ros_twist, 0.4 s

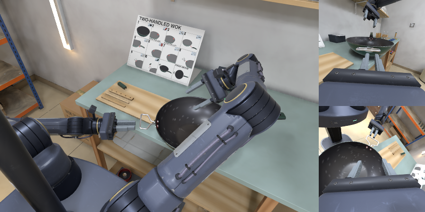R 519 -134 202, -36 67 -65, 52 72 46, 60. L 377 55 84, 52 -85 2, -85 -52 0, 16. Base. Camera -97 -351 746, 64 38 -67, 51 -86 0

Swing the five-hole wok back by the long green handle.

right_twist: {linear: {x: 0.051, y: -0.092, z: -0.009}, angular: {x: -0.09, y: -0.84, z: 0.73}}
right_gripper: {position: 0.060}
left_twist: {linear: {x: 0.004, y: 0.006, z: 0.159}, angular: {x: 0.03, y: 0.00, z: 0.00}}
left_gripper: {position: 0.016}
cmd_vel: {linear: {x: 0.000, y: 0.000}, angular: {z: 0.000}}
